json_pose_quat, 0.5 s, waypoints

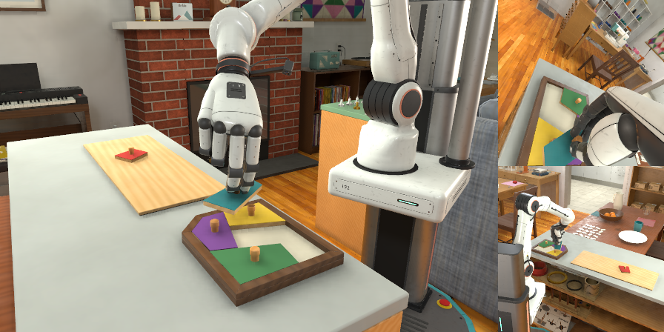R 572 -100 98, 6 -10 -99, 72 69 -2, 5, tips 22 52 176, 34 78 177, 9 78 178, -14 61 79, -31 59 72. Camera 1090 338 369, -74 -59 -34, -62 78 -1
{"arm": {"position": [0.572, -0.100, 0.098], "rotation": [0.049, 0.390, 0.919, -0.032], "gripper": 0.005, "thumb": [0.022, 0.052, 0.176], "index": [0.034, 0.078, 0.177], "middle": [0.009, 0.078, 0.178], "ring": [-0.014, 0.061, 0.079], "little": [-0.031, 0.059, 0.072]}}

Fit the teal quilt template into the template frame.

{"arm": {"position": [0.574, 0.003, 0.093], "rotation": [0.040, 0.074, 0.995, -0.047], "gripper": 0.000, "thumb": [0.022, 0.060, 0.174], "index": [0.033, 0.075, 0.177], "middle": [0.009, 0.073, 0.176], "ring": [-0.015, 0.061, 0.079], "little": [-0.030, 0.059, 0.073]}}
